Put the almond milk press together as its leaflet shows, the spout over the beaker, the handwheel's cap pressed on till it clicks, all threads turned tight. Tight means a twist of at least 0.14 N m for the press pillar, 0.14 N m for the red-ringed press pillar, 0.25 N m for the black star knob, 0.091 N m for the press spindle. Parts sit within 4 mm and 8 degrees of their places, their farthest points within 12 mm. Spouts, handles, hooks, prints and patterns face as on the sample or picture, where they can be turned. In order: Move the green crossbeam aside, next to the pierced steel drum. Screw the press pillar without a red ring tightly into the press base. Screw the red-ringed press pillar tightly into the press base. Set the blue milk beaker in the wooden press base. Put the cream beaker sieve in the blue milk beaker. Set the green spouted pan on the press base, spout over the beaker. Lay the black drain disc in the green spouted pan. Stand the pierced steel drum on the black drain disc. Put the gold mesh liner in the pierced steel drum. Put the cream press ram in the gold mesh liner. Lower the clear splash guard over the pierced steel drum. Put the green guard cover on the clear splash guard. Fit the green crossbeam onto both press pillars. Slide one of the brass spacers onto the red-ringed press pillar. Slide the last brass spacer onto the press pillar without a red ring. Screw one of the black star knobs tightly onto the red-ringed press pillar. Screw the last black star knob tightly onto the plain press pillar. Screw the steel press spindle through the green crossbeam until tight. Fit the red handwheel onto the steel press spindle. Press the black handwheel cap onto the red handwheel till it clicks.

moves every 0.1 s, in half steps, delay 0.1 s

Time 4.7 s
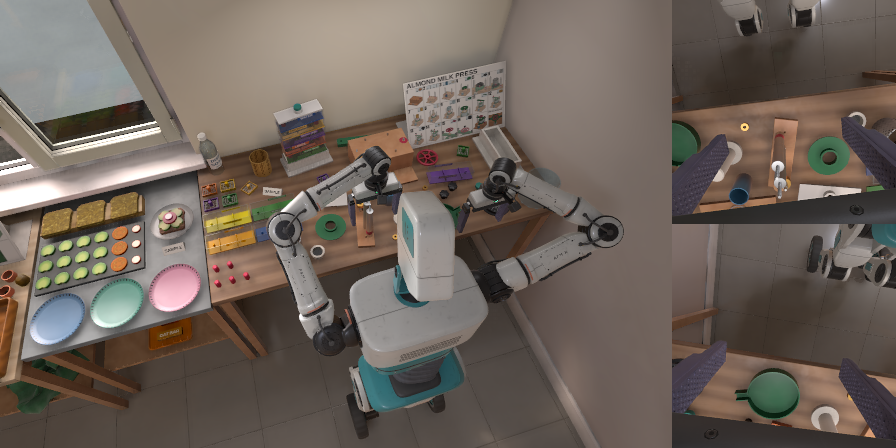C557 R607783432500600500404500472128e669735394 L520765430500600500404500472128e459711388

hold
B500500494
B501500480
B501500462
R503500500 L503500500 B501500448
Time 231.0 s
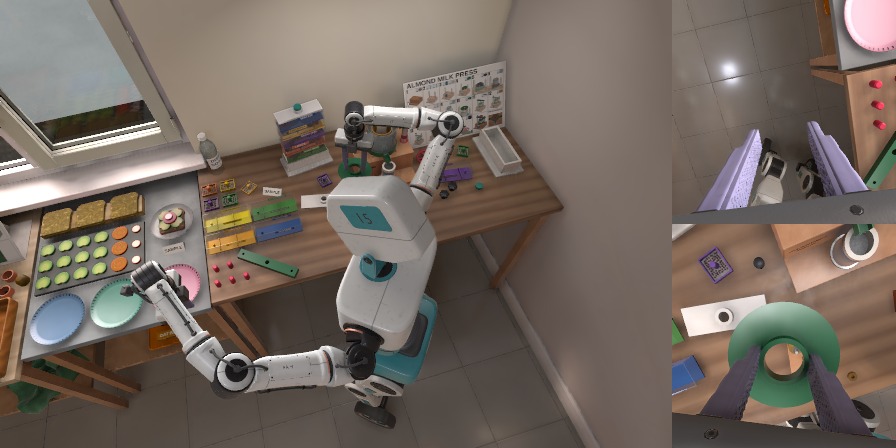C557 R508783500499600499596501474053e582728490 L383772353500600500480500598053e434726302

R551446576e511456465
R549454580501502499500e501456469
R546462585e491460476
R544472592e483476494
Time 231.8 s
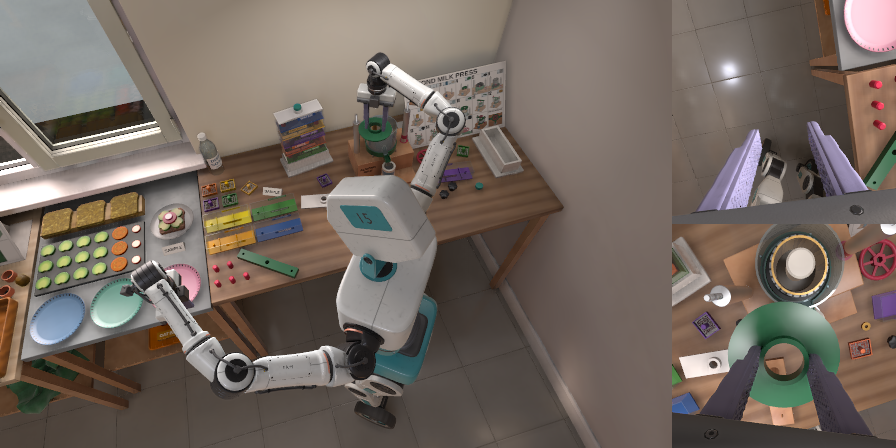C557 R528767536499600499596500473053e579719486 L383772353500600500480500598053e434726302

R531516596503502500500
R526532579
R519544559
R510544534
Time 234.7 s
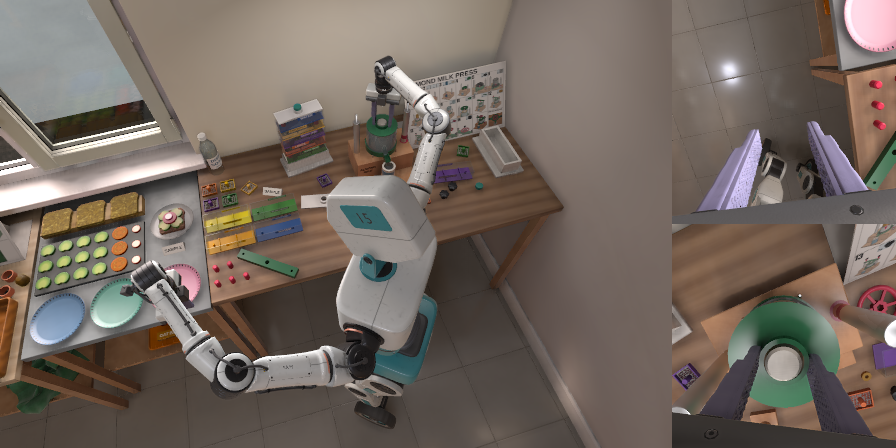C557 R536788559500600500596500472053e573730495 L383772353500600500480500598053e434726302

R500504500500500500500
hold
R500504500500500500515
R499502501
R499500501
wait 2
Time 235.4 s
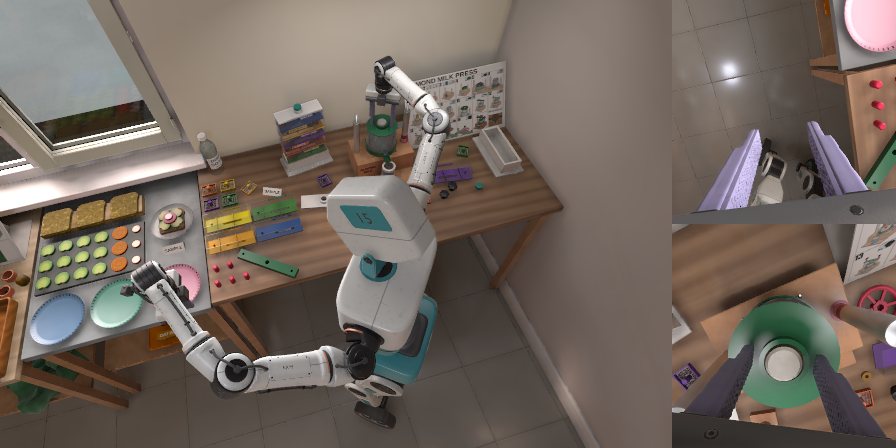C557 R536788559500600500596500472068e573730495 L383772353500600500480500598053e434726302

hold
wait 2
R500472500
R500444497
R501442477500496500500
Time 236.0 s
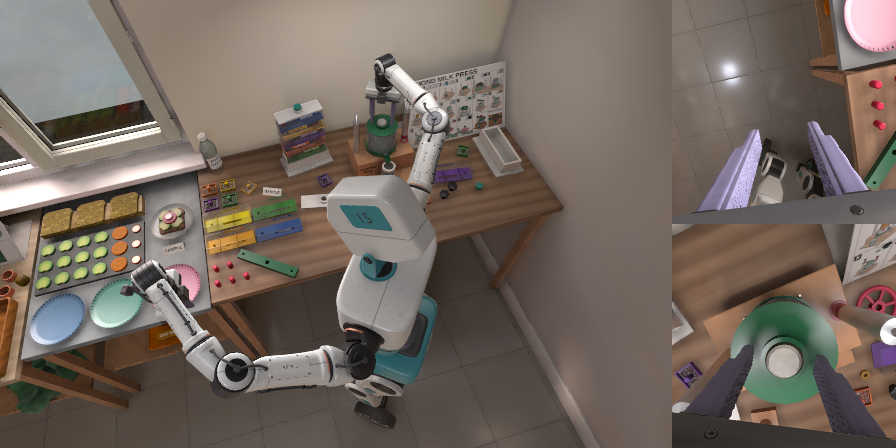C557 R536784559500600500596500472068e572729495 L383771353500600500480500598053e434726302

R499460455500490500500
R497490435500484500500
R494518419500482500500
R481534417499480499500
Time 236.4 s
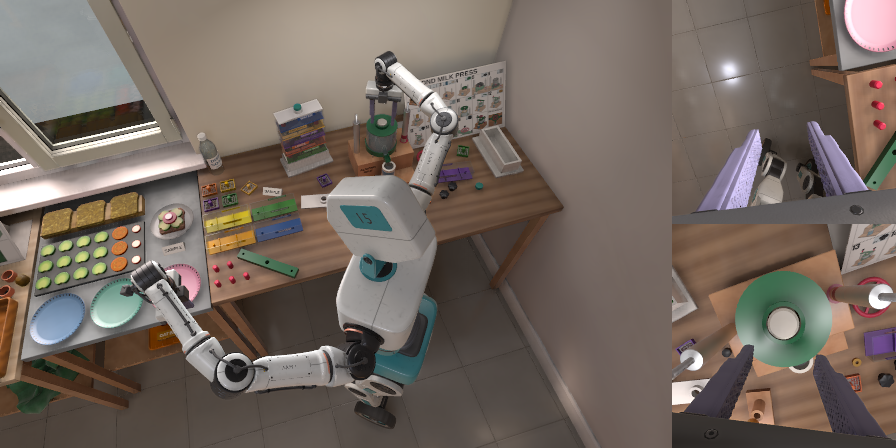C557 R535778548500600501598500480068e578725490 L383772353500600500480500598053e434726302

R466540422497480500500
R451542431497480500500
R440540441499480501500e498516510
R434538449499480501500
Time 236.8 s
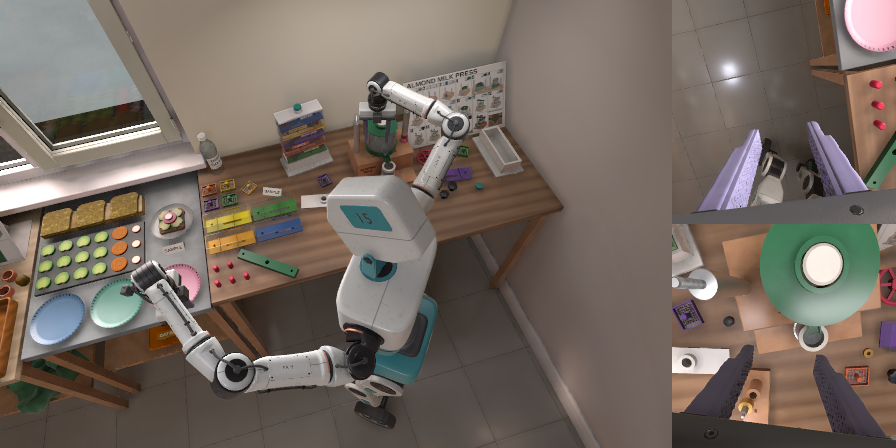C557 R526786532501600501600499496068e586727487 L383772353500600500480500598053e434726302

R435536456499482501500
R448528467499486501500
R461518479499490501500
R479508489
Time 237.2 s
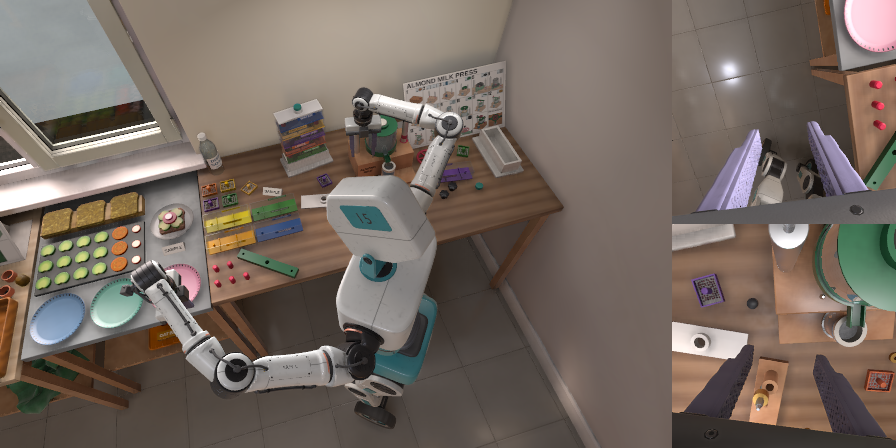C557 R514793524500600500600500508068e582730491 L383772353500600500480500598053e434726302

R494504497500498500500
R500500500
hold
B501500501
B507500510
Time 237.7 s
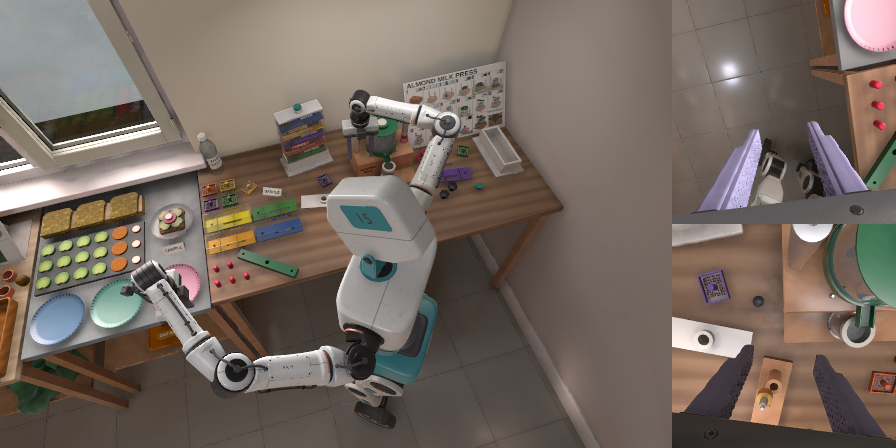C557 R512794523500600500600500509068e580730492 L383772353500600500480500598053e434726302

B517500526
R494500500 L496502498 B529501543
R492502500 B538502556
B541503562
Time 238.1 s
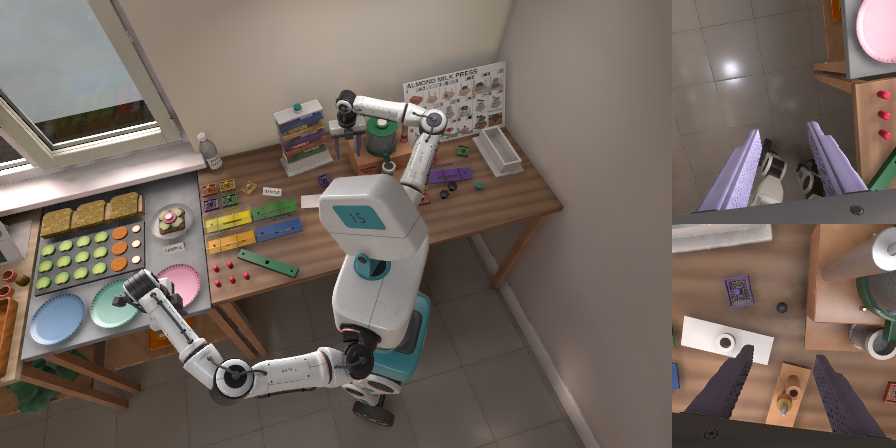C557 R495794523500600500599500517068e565730497 L379771345499600500473500596053e432726297

L500502497 B540502560
R501498499 B535502552
B526501539
L501498501 B514500522
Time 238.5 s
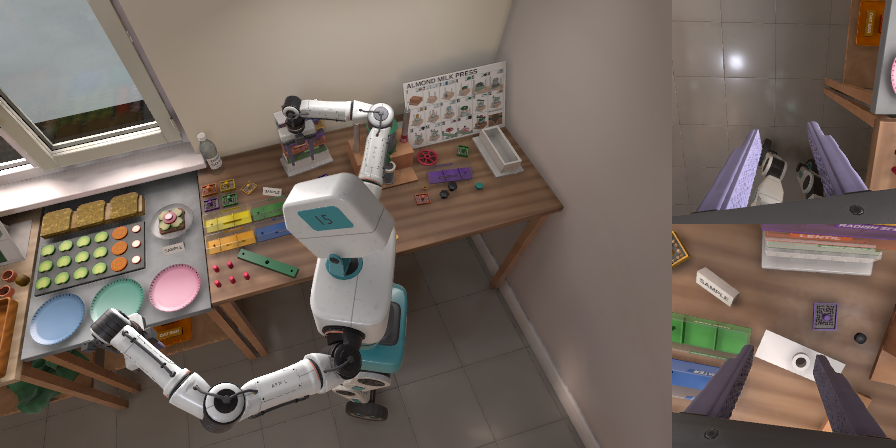C557 R451794519501600500594499534068e525730506 L369772322500600500456500590053e430726285

R507498502 L503498503
L504496504
hold
hold
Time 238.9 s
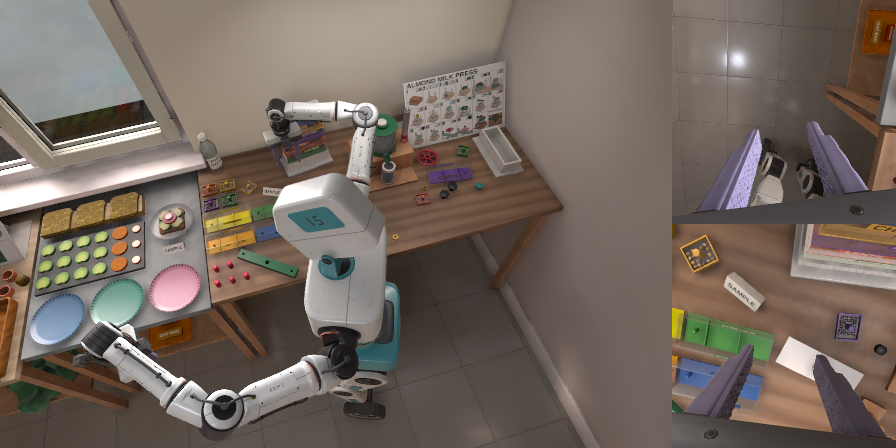C557 R442794517500600500593500537068e516730506 L367771317500600500453500588053e430726283

hold
hold
hold
R494508476500494500489
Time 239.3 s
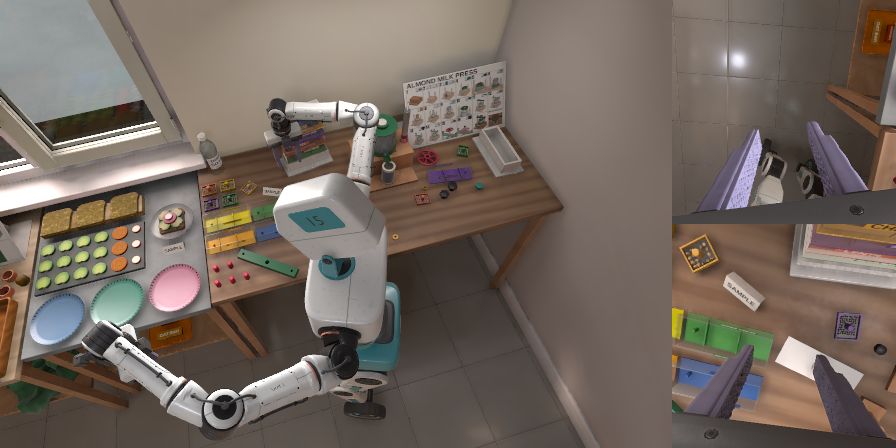C557 R443794517500600500593500537068e517730506 L367772317500600500453500588053e430726283

R485518448500486500500
R478528425500480500500
R473534411500476500500
R473534405499474501500
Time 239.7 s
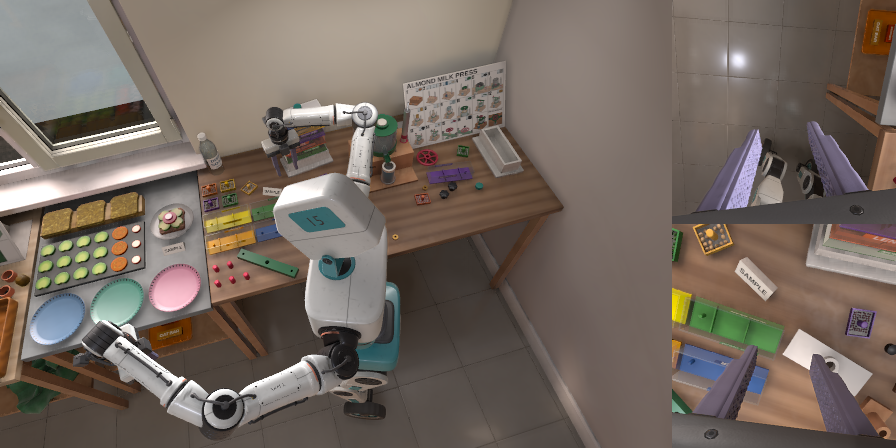C557 R440797507500600501589499546057e515731507 L367772317500600500453500588053e430726283

R473534403499474501500
R473534403497474500500
R471534404497474500500
R470534402499474501500
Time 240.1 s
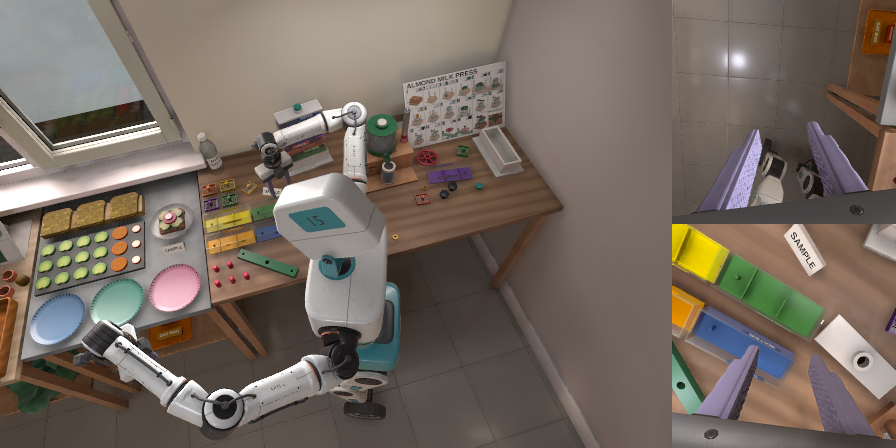C557 R434805486501600501578499562057e505729507 L367772317500600500453500588053e430726283

R470534402499474501500
R472534401499474501500
R470536402497474503500
R471538404497474503500
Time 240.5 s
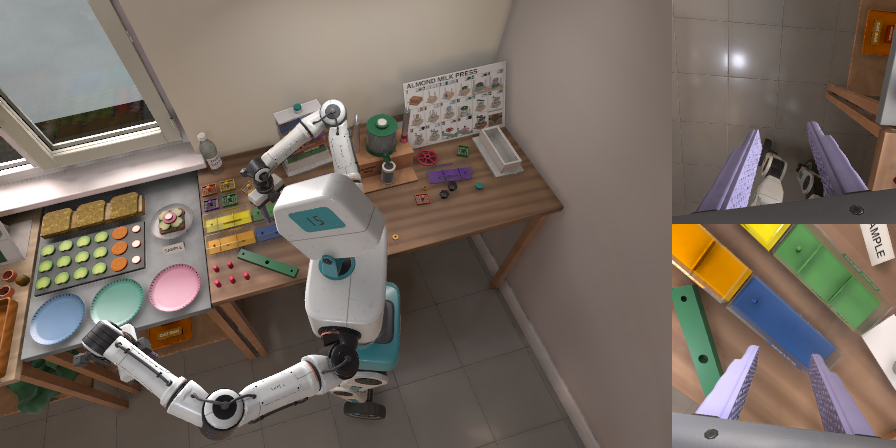C557 R428813465501600502564498577057e488720500 L367772317500600500453500588053e430726283

R473540405497474500500e411496459
R473544405497474500500e408526471
R471548410497476503500e410546476
R476554427497480503500e423548476
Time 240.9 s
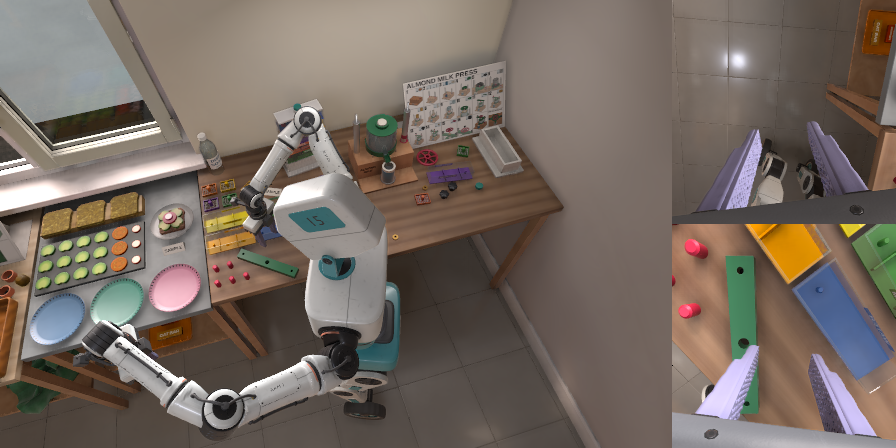C557 R421823442501600501546499589057e463722490 L367772317500600500453500588053e430726283

R482556445499486501500e437536473
R490550471499492501500e460524480
R495538491
R497520500
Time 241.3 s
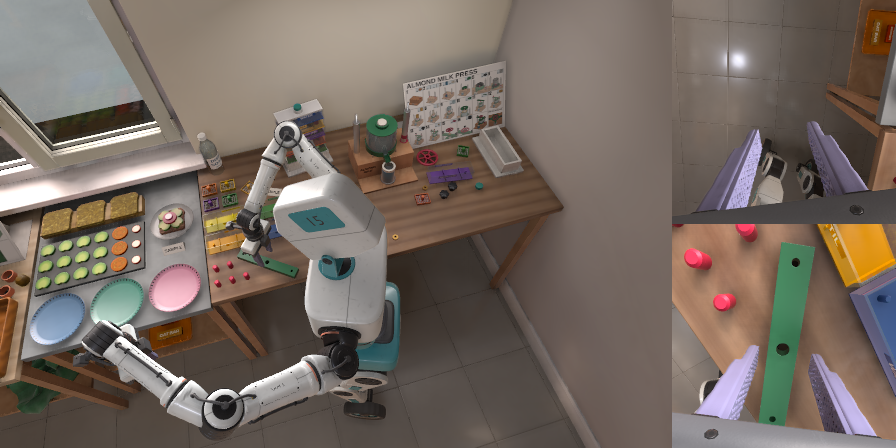C557 R418833432501600501538499593057e453727486 L367772317500600500453500588053e430726283

hold
hold
R500518500
R501536501
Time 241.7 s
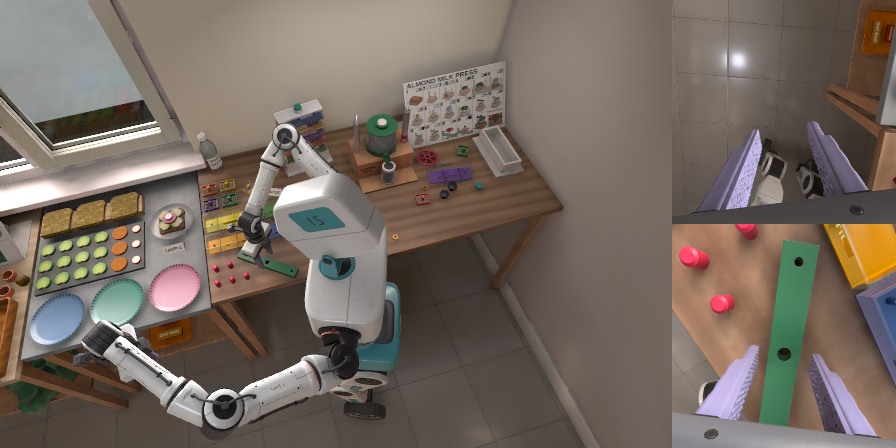C557 R418836432500600500538500593057e452728485 L367772317500600500453500588053e430726283

R501540501
R500532500
R500520500
hold
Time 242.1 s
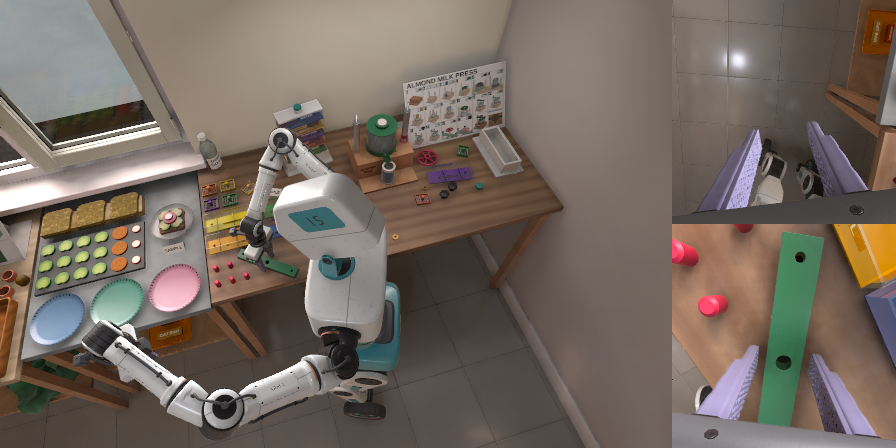C557 R418844432500600500538500593057e449731484 L367772317500600500453500588053e430726283

hold
R500498500500500500476
hold
R500500500
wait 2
